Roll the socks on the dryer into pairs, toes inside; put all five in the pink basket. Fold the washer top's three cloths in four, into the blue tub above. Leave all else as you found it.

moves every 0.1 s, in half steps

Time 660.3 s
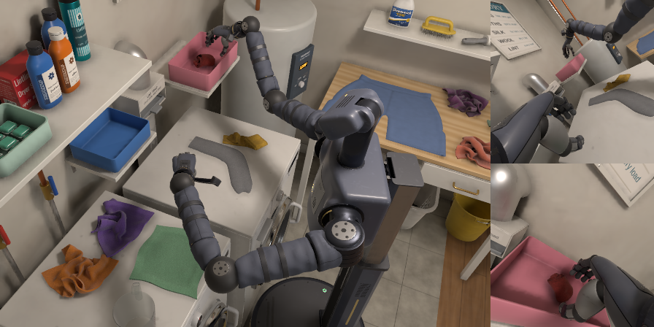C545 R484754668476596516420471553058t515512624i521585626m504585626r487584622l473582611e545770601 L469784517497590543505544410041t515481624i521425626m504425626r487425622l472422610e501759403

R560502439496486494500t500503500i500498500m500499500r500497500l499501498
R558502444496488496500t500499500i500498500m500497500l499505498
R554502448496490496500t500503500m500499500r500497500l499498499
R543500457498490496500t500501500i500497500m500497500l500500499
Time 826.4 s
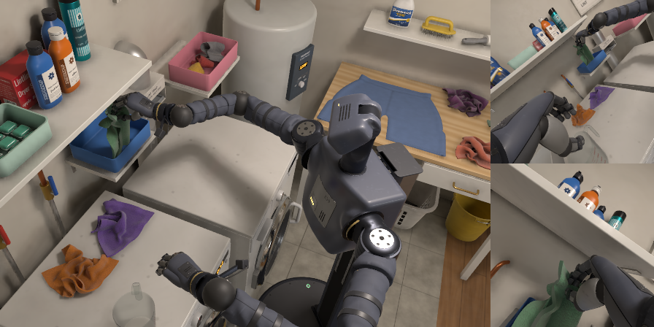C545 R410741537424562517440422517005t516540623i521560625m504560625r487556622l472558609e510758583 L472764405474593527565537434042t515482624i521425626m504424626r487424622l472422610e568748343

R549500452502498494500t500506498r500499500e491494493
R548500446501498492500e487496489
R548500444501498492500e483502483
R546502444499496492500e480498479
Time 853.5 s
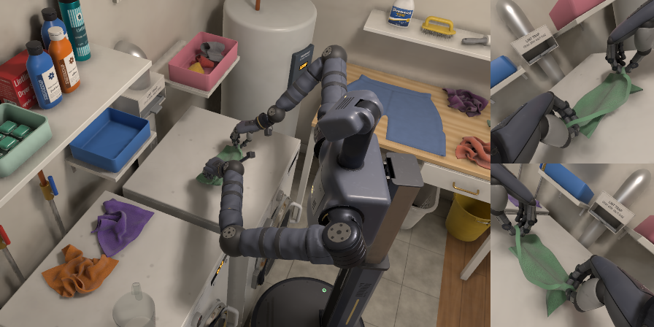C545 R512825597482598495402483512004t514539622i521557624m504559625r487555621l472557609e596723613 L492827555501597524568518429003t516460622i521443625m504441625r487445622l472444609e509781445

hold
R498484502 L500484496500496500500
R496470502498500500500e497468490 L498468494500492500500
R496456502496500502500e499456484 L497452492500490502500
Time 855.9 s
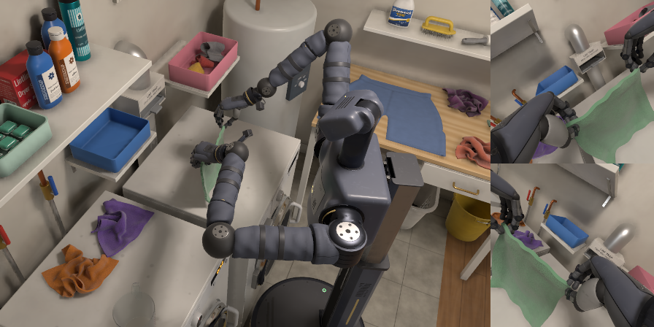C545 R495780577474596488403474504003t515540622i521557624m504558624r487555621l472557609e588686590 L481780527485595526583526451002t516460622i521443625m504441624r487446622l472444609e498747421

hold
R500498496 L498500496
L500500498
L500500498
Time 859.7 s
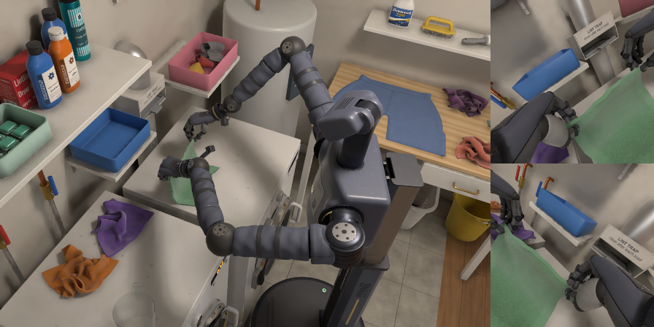C545 R463808585475596488403475504003t515540622i521557624m504558624r487555621l472557609e554709600 L449808535486596526584525451002t516460622i521443625m504441624r487446622l472444609e500761432

R461542511e467550509 L459542511
R490534503e480532505 L490534503500500500500
R518528495502500498500e492510501 L520528495500500498500
R537524487502500496500 L537526487500500496500
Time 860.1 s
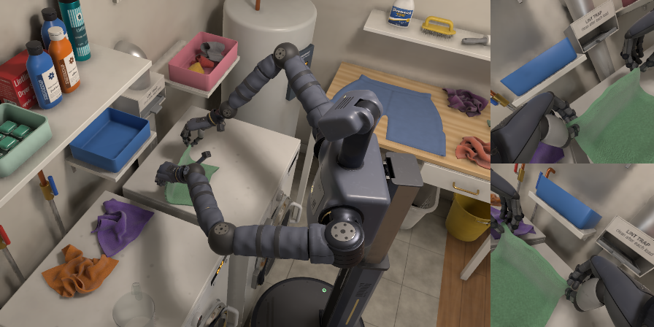C545 R463816586476596489403476503003t515540622i521557624m504558624r487555621l472557609e549716601 L448816535487596526584524451002t516460622i521443625m504441624r487446622l472444609e501766435

R545526485500500496500 L543526485498500496500
R543528485500500496500 L543530485498500496500
R541532487500500494500 L541534489498500496500
R537534489500500494500 L537532489498500496500
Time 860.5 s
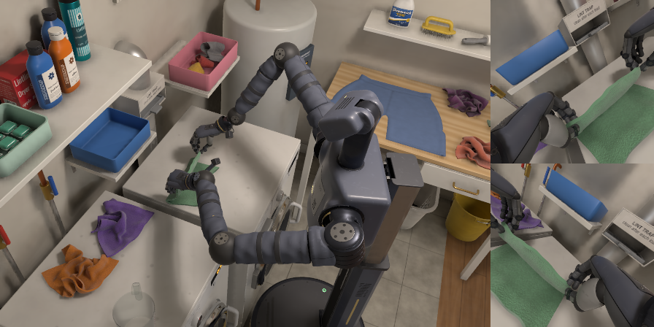C545 R472823583479597488402480504003t515540622i521557624m504558624r487555621l472557609e549716601 L458823533490597524584521451002t516460622i521443625m504441624r487446622l472444609e502770431

R533534490500500496500 L535532489498500494500
R531530490500500496500 L531530490498500496500e501510492
R527526492 L527528492498500496500
R523522492500500498500 L522522494
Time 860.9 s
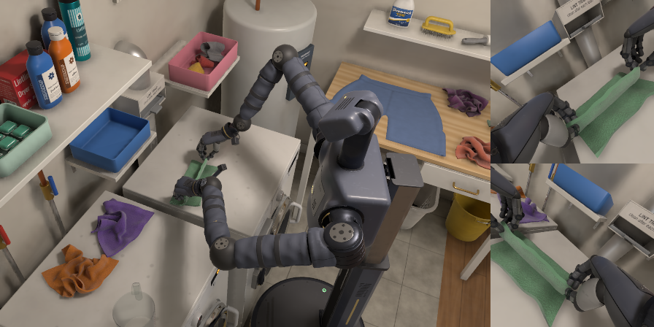C545 R479830581481598488402482504003t515540622i521557624m504558624r487555621l472557609e548718601 L464830530493597523585518451002t516460622i521443625m504441624r487446622l472444609e503774428

R518518495500500498500 L516518495498500498500
L510508497
L504502498
R500500500
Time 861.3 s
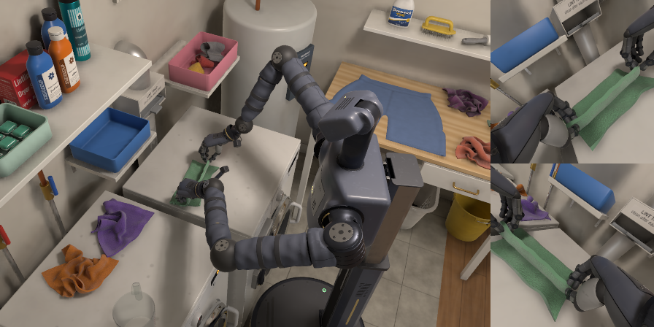C545 R481831580482598488402482504003t515540622i521557624m504558624r487555621l472557609e548719601 L466831530493597522585517450002t516460622i521443625m504441624r487446622l472444609e503775428

hold
hold
hold
R502500500 L500500502
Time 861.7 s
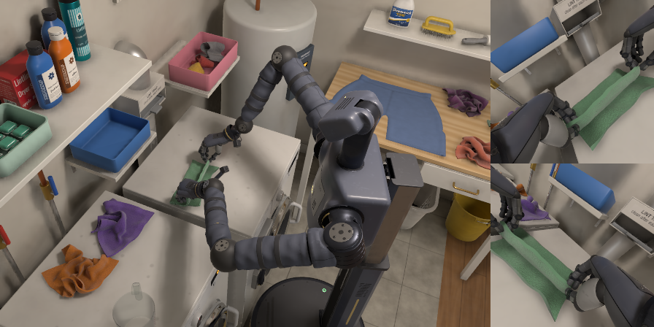C545 R481831580482598488402482504003t515540622i521557624m504558624r487555621l472557609e548719601 L466831530493597522585517450003t516460622i521443625m504441624r487446622l472444609e503775428

R502500502
hold
hold
hold
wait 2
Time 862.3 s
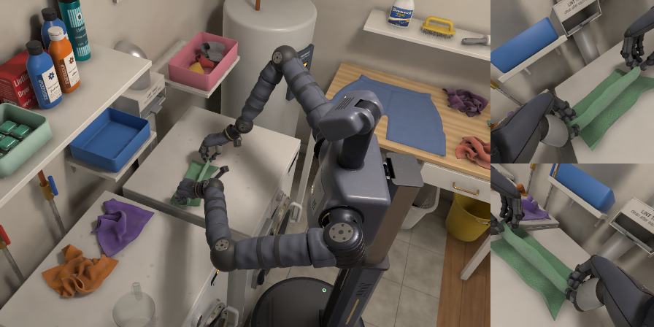C545 R481831581482598488402482504003t515540622i521557624m504558624r487555621l472557609e548720601 L466831530493597522585517450003t516460622i521443625m504441624r487446622l472444609e503775428

hold
R510512501500500506500 L508510501504500506500
R518524501501500512500 L516524501507500512500
R522528502501500514500 L520528501507500512500
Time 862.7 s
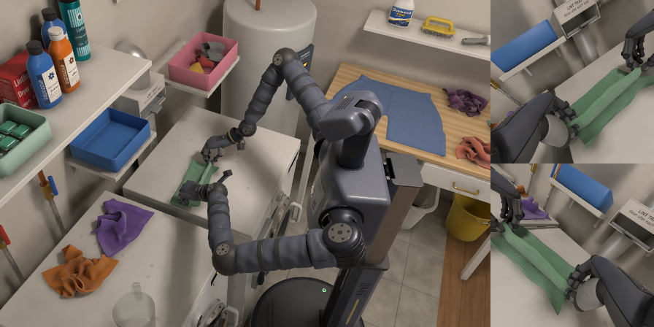C545 R483835581477597489403477504003t515540622i521557624m504558624r487555621l472557609e549723604 L468835530488596525584523451002t516460622i521443625m504441624r487446622l472444609e504779427

R520524503501500512500 L518524501507500510500
R512514501 L510516499505500508500
R504504500500500502500
L500500500500500500500
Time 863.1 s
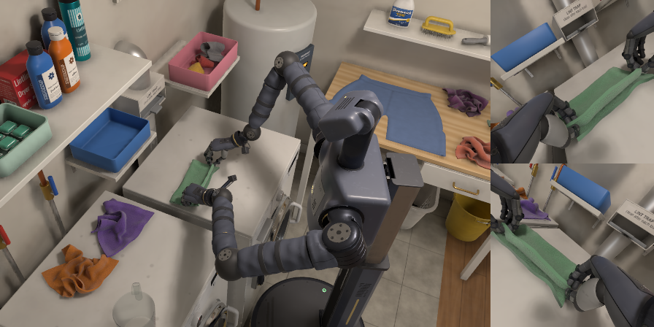C545 R485837581472595489404473504003t515540622i521557624m504558624r487555621l472557609e552728606 L470837531484595528583528452002t516460622i521443625m504441624r487446622l472444609e506784426

L500498500
R500500500 L500498500
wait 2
Rt500502500i500499500 Lr500499500
R502502498t500498500i500502500m500502500r500503500l500503500 L502502498t500503501i500499500m500498500r500496500l500496500
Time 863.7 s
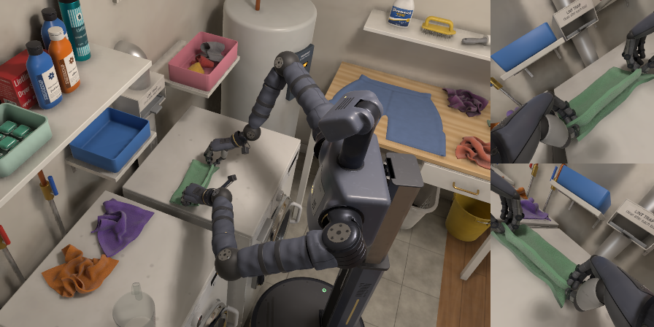C545 R485837581472595489404473504003t515540623i521557624m504558624r487555621l472557609e551728606 L470837531484595527583528452003t516460622i521443625m504441624r487446622l472444609e506783426

R504502498t500490502i500507501m500507501r500509500l500509500 L504500498t499510502i500493501m500494501r500491500l500492500
R504498500i500506501m500505501l500507500 L504498498498500498500t499510502m500495501r500491500l501492500
R506494500500500498500t500485502i500512501m500511501r500512500l500512500 L506496498t500515501i500487500m500490500r500487500l500488500
R508492497500500496500t500494500i500504500m500503500r500505500l500505500 L508492497498500498500t500505500i500496500m500498500r500495500l500495500
